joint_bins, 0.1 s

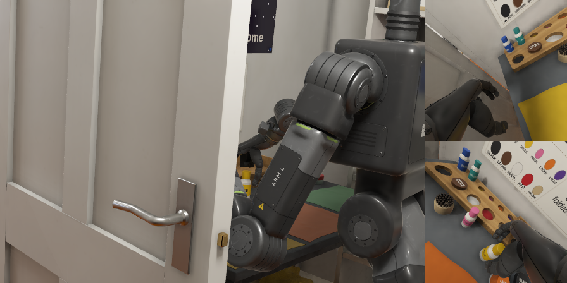R joints 35 47 -49 114 29 -73 49, 461 -206 62, 0 0 -100, 100 7 0, 50, tips 15 14 125, 24 79 126, 6 80 125, -10 40 66, -21 39 60. L joints 12 18 -10 126 9 -98 22, 417 221 101, 0 0 -100, -100 -7 0, 57, tips 15 -11 124, 24 -83 125, 6 -83 126, -10 -40 66, -21 -39 60. Torso joints 350. Base. Camera -520 1343 537, 57 -80 -20, -80 -59 8

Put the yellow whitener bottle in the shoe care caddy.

127 128 128 127 127 129 128 133 128 128 128 128 128 128 128 128 128 128 128 128 128 128 128 128 128 128 128 128 128 128 151 128 128 128 128 128 128 128 128 128 128 128 128 128 128 128 128 128 128 128
